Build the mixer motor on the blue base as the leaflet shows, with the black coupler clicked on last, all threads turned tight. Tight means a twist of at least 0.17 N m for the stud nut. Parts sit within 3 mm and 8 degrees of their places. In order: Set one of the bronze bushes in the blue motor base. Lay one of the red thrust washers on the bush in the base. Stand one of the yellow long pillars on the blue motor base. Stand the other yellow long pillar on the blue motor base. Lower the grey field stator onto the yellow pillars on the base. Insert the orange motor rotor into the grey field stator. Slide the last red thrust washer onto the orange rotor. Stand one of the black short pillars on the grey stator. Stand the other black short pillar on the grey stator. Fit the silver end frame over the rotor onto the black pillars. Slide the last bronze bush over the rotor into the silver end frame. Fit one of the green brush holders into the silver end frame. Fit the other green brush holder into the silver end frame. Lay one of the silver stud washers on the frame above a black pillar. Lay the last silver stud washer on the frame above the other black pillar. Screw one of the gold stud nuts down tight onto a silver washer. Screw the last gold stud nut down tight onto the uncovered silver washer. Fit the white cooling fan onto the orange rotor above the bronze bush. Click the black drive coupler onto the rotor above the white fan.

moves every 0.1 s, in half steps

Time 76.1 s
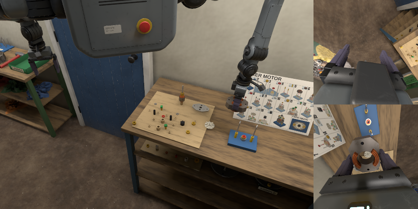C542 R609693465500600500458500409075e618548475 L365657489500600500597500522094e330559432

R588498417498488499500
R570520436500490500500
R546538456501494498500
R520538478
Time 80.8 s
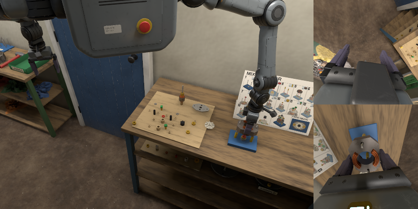C542 R623723452500600500464500407075e615579472 L365657489500600500597500522094e330559432

R502546501
R503528499
R504512502
R504500502
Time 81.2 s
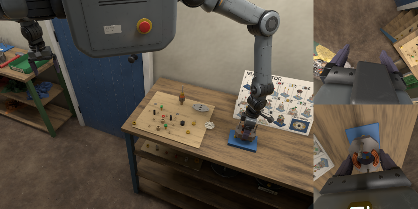C542 R623731452500600500464500407075e611588470 L365657489500600500597500522094e330559432

R504494500e498506506
Re496506505
hold
hold
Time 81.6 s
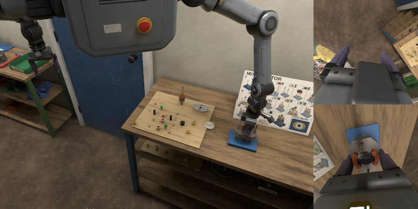C542 R623731452500600500464500407075e611589471 L365657489500600500597500522094e330559432

R502500501500500500510
R502500501500500500509
hold
hold
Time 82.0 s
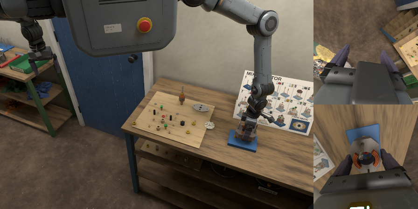C542 R623731452500600500464500407084e611589471 L365657489500600500597500522094e330559432

hold
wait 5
R497502501
hold
hold
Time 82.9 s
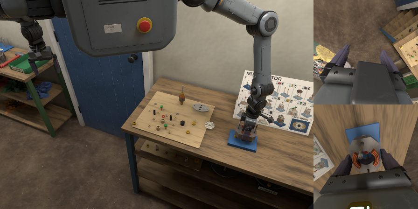C542 R623731452500600500464500407084e610589471 L365657489500600500597500522094e330559432

hold
R500484500
R500466500
R503438499
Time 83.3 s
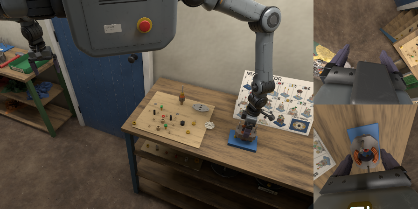C542 R623726452500600500464500407084e612586471 L365657489500600500597500522094e330559432

R498418499
R496422505
R488438513500500504460
R473462528503498510460
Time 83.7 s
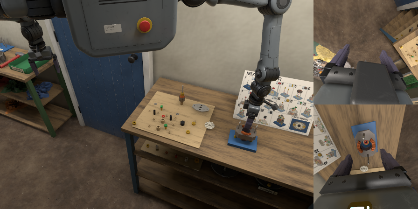C542 R621710454498600500464500407084e617569473 L365657489500600500597500522094e330559432

R458480545505496515460
R435488569506496522500
R421490589506496526460
R412492598506496528467
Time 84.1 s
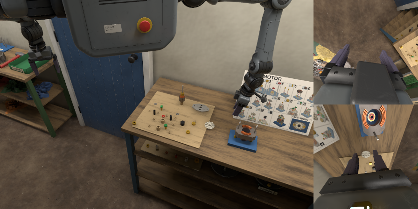C542 R606707471481598505467498405044e617564475 L365657489500600500597500522094e330559432

R410494599508496529500
R410494599509496530500
R410496599508494529500
R411496602508494529500
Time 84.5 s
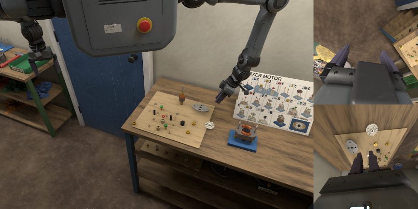C542 R586706493459591510472498404021e617566477 L365657489500600500597500522094e330559432

R409496601509496530500
R410496599510496528500
R410498599510496528500
R411500595508496527500
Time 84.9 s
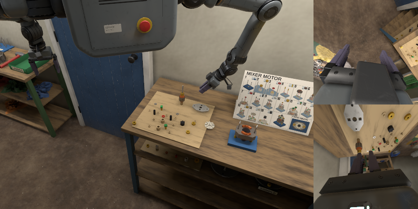C542 R566706516440579515475499403021e613575482 L365657489500600500597500522094e330559432

R414506588507498525500e472556532
R421522567506498518500
R430538545504498510500
R450536523
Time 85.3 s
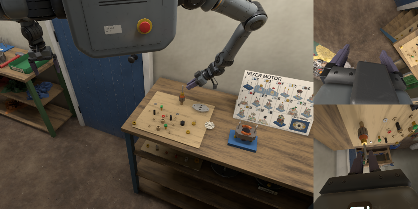C542 R549711529431570516477500403021e606588488 L365657489500600500597500522094e330559432

R470526509
R490514503
hold
hold
hold
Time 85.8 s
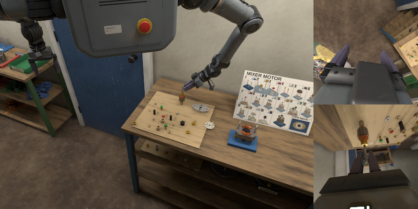C542 R547714530431571517477500403021e603592489 L365657489500600500597500522094e330559432

hold
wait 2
R490512503
R480524507
R475526507
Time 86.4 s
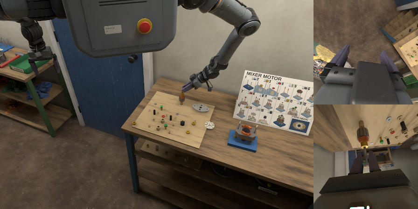C542 R544717531431571516477500403021e601595490 L365657489500600500597500522094e330559432

R481520505500502500479
R490510503
R496504500
hold
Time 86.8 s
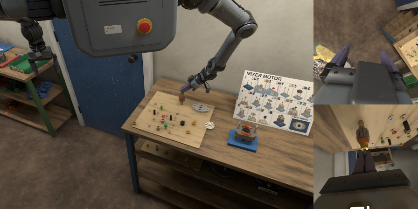C542 R542719531431571517476500403008e599598490 L365657489500600500597500522094e330559432

hold
hold
hold
R500486500
R500468500
